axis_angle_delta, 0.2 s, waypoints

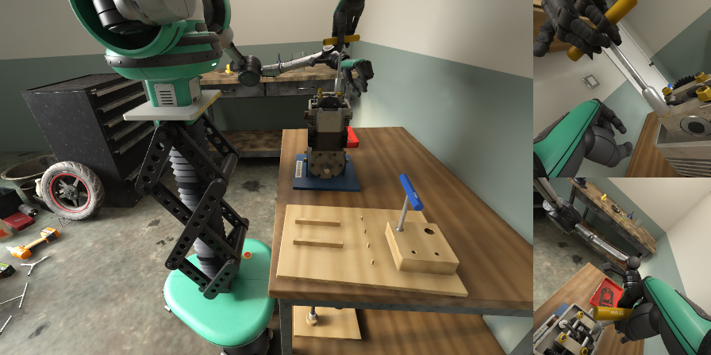R 447 127 1179, -1 6 -100, -3 100 6, 0, tips 15 39 123, 21 48 120, 6 55 120, -11 53 115, -33 115 94. L 537 158 1043, 30 -51 -81, -37 72 -59, 7, tips 15 -32 124, 15 -62 125, 6 -44 74, -10 -40 66, -22 -39 60. Base. Camera 313 -736 1242, -11 85 -51, 99 9 -6

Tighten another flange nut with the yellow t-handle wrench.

right position: 0.0 -0.3 0.2; rotation: -0.02 -0.29 -0.96 2.0; thumb: 0.3 2.5 -1.1; index: -0.1 -0.5 -0.3; middle: -0.1 -1.4 -0.8; ring: 0.1 -1.5 -0.9; little: -0.1 0.1 -0.1
left position: -0.1 -0.1 0.0; rotation: 0.92 -0.38 0.02 0.1; gripper: 0.7; thumb: 0.0 0.0 0.0; index: 0.0 0.0 0.0; middle: 0.0 0.0 -0.1; ring: 0.0 0.0 0.0; little: 0.0 0.0 0.0
base: 0.0 0.0 0.0
